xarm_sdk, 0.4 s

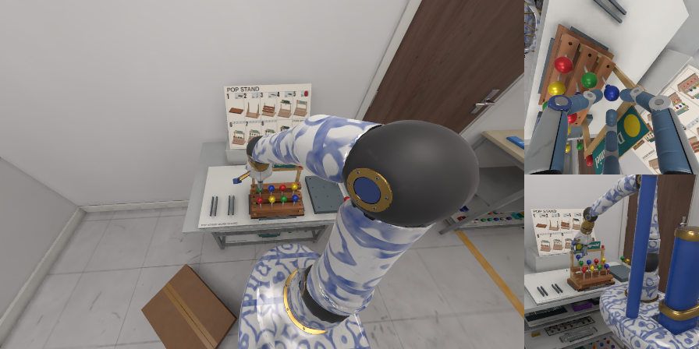R 461 126 200, 41 0 -91, 91 0 41, 30, tips 0 -23 146, 20 11 146, -20 11 146. Base. Camera 17 146 738, 64 -4 -77, -7 -100 0
arm.set_servo_cartesian([460.8, 125.6, 200.4, 156.0, 0.1, 89.7])
arm.set_gripper_position(181)
arm.move_thumb(0.0, -23.5, 146.1)
arm.move_index(20.0, 11.1, 146.1)
arm.move_middle(-20.1, 11.2, 145.9)
base.move(0.0, 0.0, 0.0)

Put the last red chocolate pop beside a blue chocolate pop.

arm.set_servo_cartesian([429.5, 62.5, 226.5, 156.0, 0.0, 89.7])
arm.set_gripper_position(196)
arm.move_thumb(0.0, -23.7, 146.1)
arm.move_index(20.7, 11.4, 146.6)
arm.move_middle(-20.5, 11.7, 146.0)
base.move(0.1, 0.0, 0.0)
